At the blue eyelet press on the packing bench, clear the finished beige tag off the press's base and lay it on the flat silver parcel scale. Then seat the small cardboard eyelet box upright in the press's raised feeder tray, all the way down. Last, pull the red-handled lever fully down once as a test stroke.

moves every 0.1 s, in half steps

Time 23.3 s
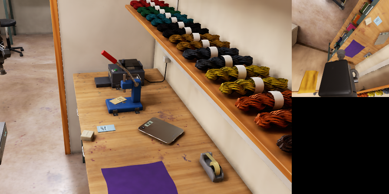C529 R369629517510599503544492589040e292630521

hold
B503500500
B513500500
B525500500
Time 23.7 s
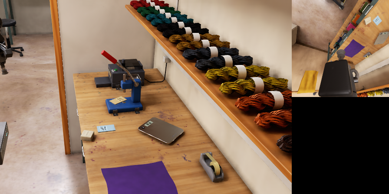C529 R372629518511599504544492589040e294630522

B537500500
B547500500
B554499499
B558499499
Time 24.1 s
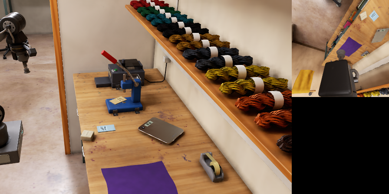C529 R393629524510599503544492589040e313630527

B561500500
B562500500
B559500500
B554500500
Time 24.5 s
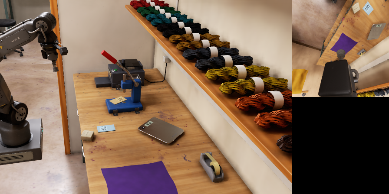C529 R417629531510599503544492589040e339630535

B546500500
B537500499
B526500499
B514500500
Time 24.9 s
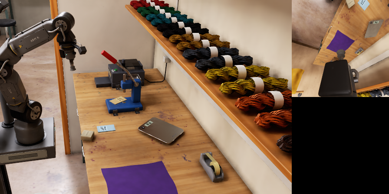C529 R434629536510599503544492589040e356630540

hold
hold
hold
hold
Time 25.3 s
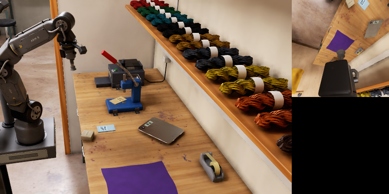C529 R434629536510599503544492589040e357630540

hold
hold
R502502504
R514508521502494500500
R537524557504486500500e518492517
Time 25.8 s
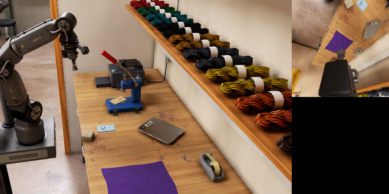C529 R436631539510599505541491591040e357630540

R559544599506480501500e527486534
R569564642512474503500e534484547
R568586681518470504500e539482559
R557608710522472504500e539482573
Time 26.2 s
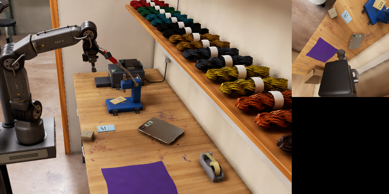C529 R449644568506599515525484596040e365626551

R534628728527478506500
R508640728529488507500
R485646714529502505500
R470646687526514502500e493500597
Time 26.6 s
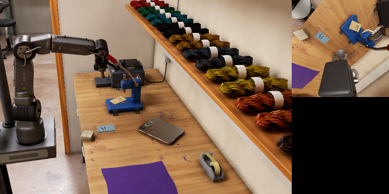C529 R451679623498593536519465592040e370623574

R463640650522526498500e478506596
R464628612517534492500e464512590
R470612569511540489500e453516578
R477594534507544483500e446518569
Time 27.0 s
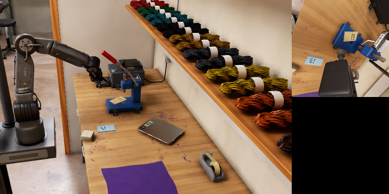C529 R443706644514589544539454580040e362626595

R485574509502542482500e443520557
R489552491500536482500e448520543
R494536482499528484500e456516530
R497520484499520488500e470510519
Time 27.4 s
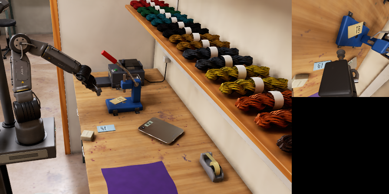C529 R441717642536585538552448568040e351630605

R499510492499510494500e483506510
R500504496e494502505
hold
hold
hold
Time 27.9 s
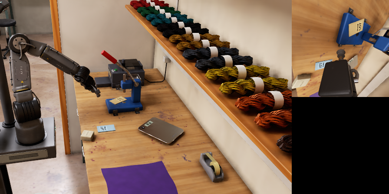C529 R441718641538585537553447567040e349631606

R516510521494500503500
R532524543488500505500
R545542556488500505500e538548587
R550552562492500503500e544558590
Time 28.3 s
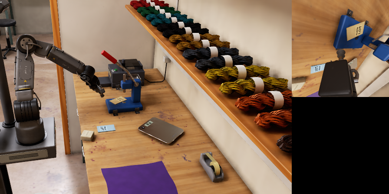C529 R447723649536588531554453570040e355637619

R552552566492500505500e550564584
R550546564489498511460e549568576
R536530549485498517500
R525512532482498524500
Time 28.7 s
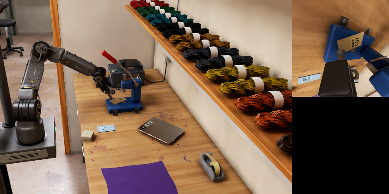C529 R458733663528593523557465574040e366652635

R516504519480498526500
R511508511482500524500
R505518508487500517500
R502530504491500511500
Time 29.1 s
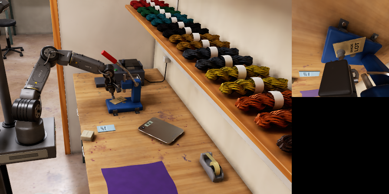C529 R460735666511599510561485578000e374660640

R502532502e509524513
R500524500e503516510
R498512500
R498508500
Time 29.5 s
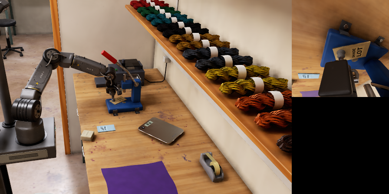C529 R461739666509599508562488578000e376663642

hold
hold
R498486498502502496500
R497468494505506491500
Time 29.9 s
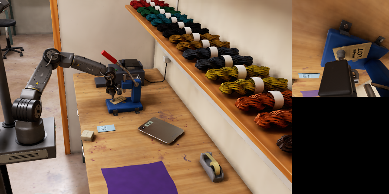C529 R461739666509599507562489578000e375662642

R499466486509514485500
R500480482508520481500
R502494480510522479500e464490497
R506502475512522481500e470492497
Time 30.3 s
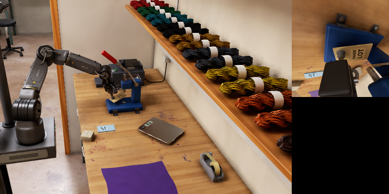C529 R461734662524596513569474567000e368658640

R513502471514524481500e481488494
R517500466517522482500e491484489
R521494464515520487500
R525488468511516493500
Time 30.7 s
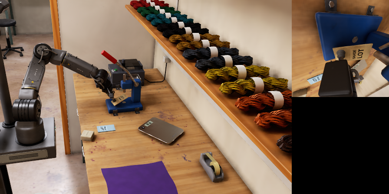C529 R464733655538590518575458551000e365655638

R516490480506508497500
R505496493502502498500
R500500500
hold
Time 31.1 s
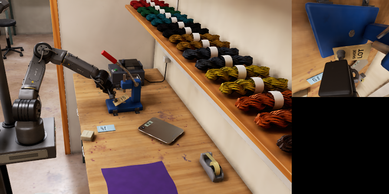C529 R466732652541589519576455547000e367653636

hold
hold
R516488480506506499500
R535476461510514499500
R550466449512518501500e535488485
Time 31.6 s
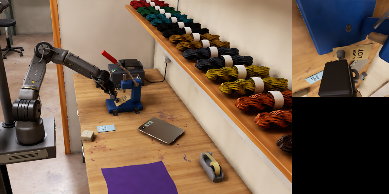C529 R469730649542589521578454543000e370651634

R559458447514518501500e543492486
R569458442512518499500
R573462441508516497500
R575474443504516496500
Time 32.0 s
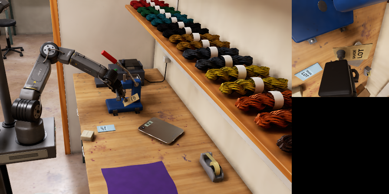C529 R485721635545586522583450526000e380650631

R577486443501516492500e556522497
R577500443499516492500e560532501
R577512441497516492500e564534498
R577522441496514496500e570540494
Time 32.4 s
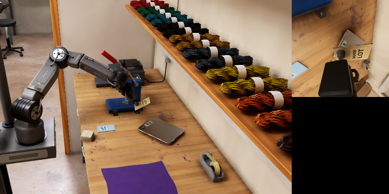C529 R500720624551584517583447517000e394656630

R577526443496514502500
R575528443497514508500
R573530443497512516500
R568534448498512524500
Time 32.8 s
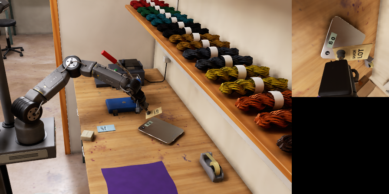C529 R518726611548587509587451510000e413668625

R560538452498510528500e591572442
R547540462499508530500
R532544473499506530500
R519542484498504526500
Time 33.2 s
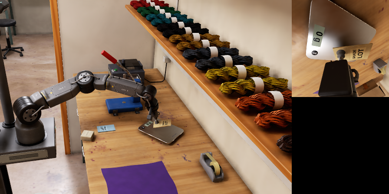C529 R530736601525597504597475503000e431683610

R509538493498502520500
R502532500497500512500
R500524500499500506500
R500512500
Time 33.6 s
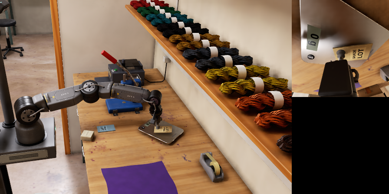C529 R531743600515599502599485503000e437691602

hold
hold
R500504500502500500530
hold
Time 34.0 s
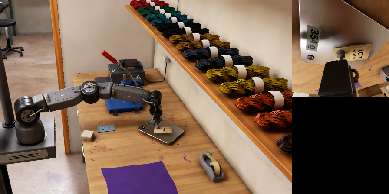C529 R531743600514599501599486502000e437691602

hold
hold
hold
hold
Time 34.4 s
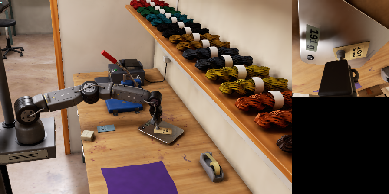C529 R531743600514599502599486502040e437691602

hold
hold
R500498500
R500480500500500496500
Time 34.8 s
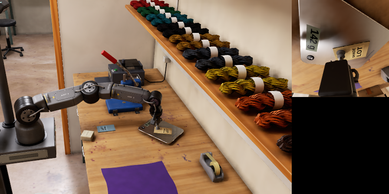C529 R531743600514599502599486502040e437691602

R498464500499500492500
R494466501500500482500
R492476497502500472500e456454564
R486486495501500468500e450458567
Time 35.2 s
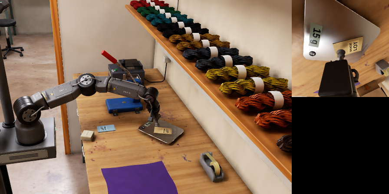C529 R530737600527596503596473502040e431683611

R479492492499500468500
R465486489499502470500
R450474484502502474500
R438458481503500484500
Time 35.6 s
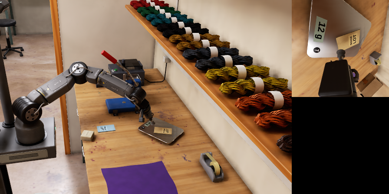C529 R524734598547588504588453502040e418670622

R432446478501500494500e439434511
R430442478502500498500e440440505
R432446480502500500500e442442499
R440458481502500498500e447450495
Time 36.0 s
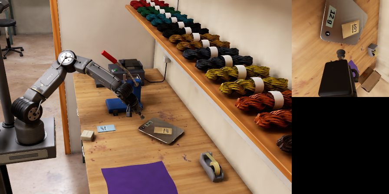C529 R509722593552585505585448501040e404656623

R453472486502500496500e457460494
R475486492502500498500
R494496497
hold
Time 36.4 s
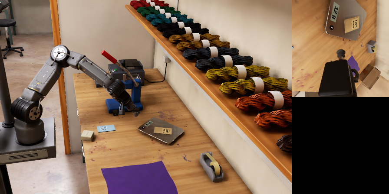C529 R501717591554584507584445500040e398650622

hold
B498500500
R500500500 B490500500
B477500500
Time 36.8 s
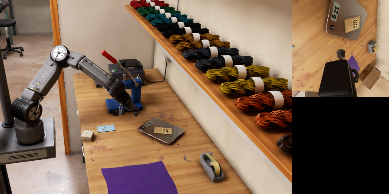C529 R500717591554584507584446500040e396650621

B462500500
B451500500
B447500500
B450500500
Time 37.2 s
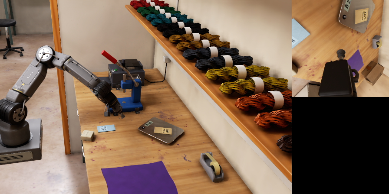C529 R480717585554584507584446500040e377650616

B458500500
B471500500
B487500500
hold
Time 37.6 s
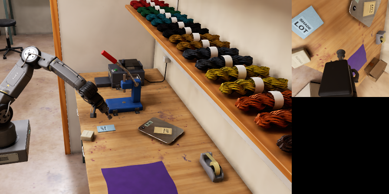C529 R466717581554584507584446500040e364650612

hold
hold
hold
hold
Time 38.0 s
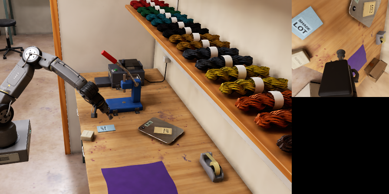C529 R467717581554584507584446500040e365650612

R475498492498500502500
R446496485496502504500
R426496478498502504500e450470498
R415504475501500506500e445468493
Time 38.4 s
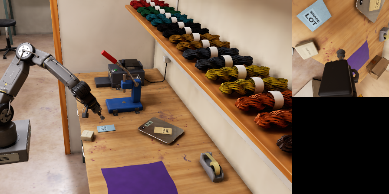C529 R455717577552585505585448500040e357645611

R412516476501500508500e447468489
R412526476499502508500e451472486
R416532477499502510500e457478488
R420532479501500510500e465484489
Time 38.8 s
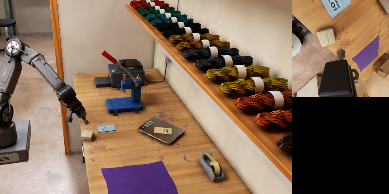C529 R437722572547588505588453499040e346639608

R436528484501500508500
R455522490499500506500
R477512494
hold
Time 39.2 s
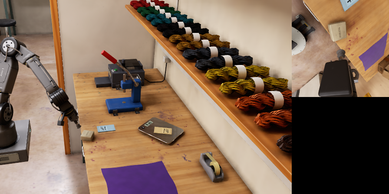C529 R427726570544590505590456500040e342637607

R500502500
hold
R500500500
hold
R502502502498498504500
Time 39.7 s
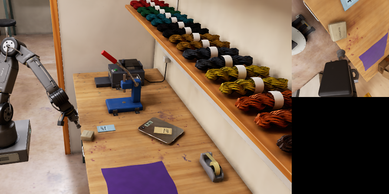C529 R427726570543590505590457500040e342637607

R509508505495496510500
R517514511494494521460
R521520514498494528500
R526528516505494532500
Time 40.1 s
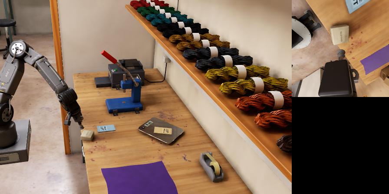C529 R431730573527596504596473505040e350642611

R525534514507494532500e575540509
R521540512506496528500
R513542509504496518500
R506538503503498508500
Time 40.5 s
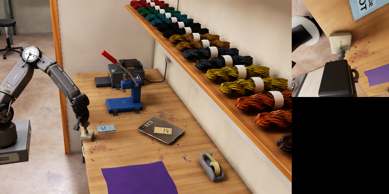C529 R435739575509599508599490508000e364650612

R502530502
R500520500500500500500
hold
hold
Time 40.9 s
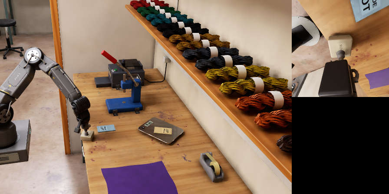C529 R435742575509599508599491507000e366651612

hold
R498498500e500496504
R498486500e500484504
R498468500e500466500
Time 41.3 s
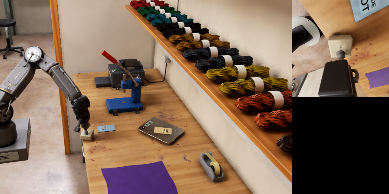C529 R435741575509599508599491507000e366650613

R500454498e498456498
R500444500e494452497
R500450500e496456498
R500458500e500458500
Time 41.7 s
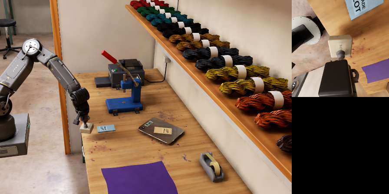C529 R435728575509599508599491507000e365640613

R500460500e500458498
R500462500e500460500
R500460500e500460500
R500460500e500460500
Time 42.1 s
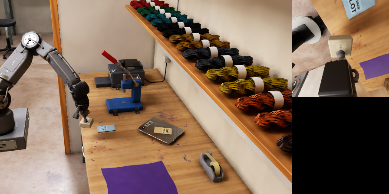C529 R435721575509599508599491507000e366631612

R500460500e500460500
R500460500e500460500
R500462500e502460500
R500472500e506464501
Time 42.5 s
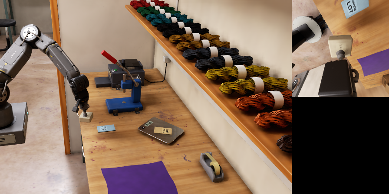C529 R435711575509599508599491507000e366622613

R500486500e506480501
hold
hold
hold
hold
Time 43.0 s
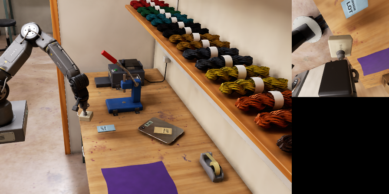C529 R435710575509599508599491507000e366620613

B502500500
B511500500
B525500500
B539500500
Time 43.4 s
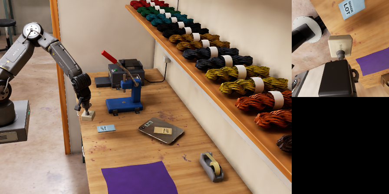C529 R439710576509599509599490507000e371620614

B549500501
B553500501
B550500501
B542500500
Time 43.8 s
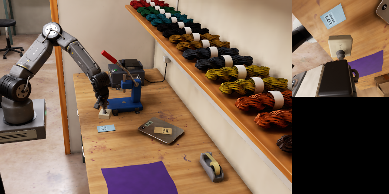C529 R459710582509599508599491508000e393620621

B530499500
B514500500
hold
hold
